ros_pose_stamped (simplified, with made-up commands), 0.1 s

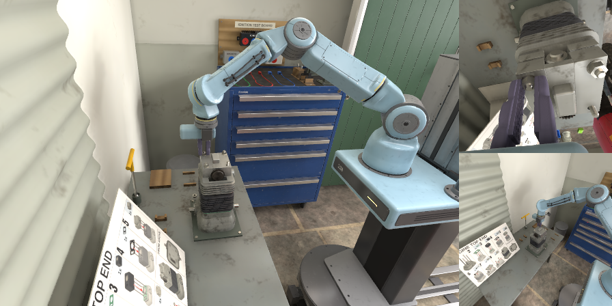R 662 -82 252, 0 1 -100, -100 3 0, 12. Camera 746 663 691, -18 -84 -51, -98 18 5
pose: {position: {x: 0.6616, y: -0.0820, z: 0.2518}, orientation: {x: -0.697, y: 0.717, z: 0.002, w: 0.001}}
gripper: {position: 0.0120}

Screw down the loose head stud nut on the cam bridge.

pose: {position: {x: 0.6628, y: -0.0801, z: 0.2518}, orientation: {x: -0.512, y: 0.859, z: 0.001, w: 0.000}}
gripper: {position: 0.0000}
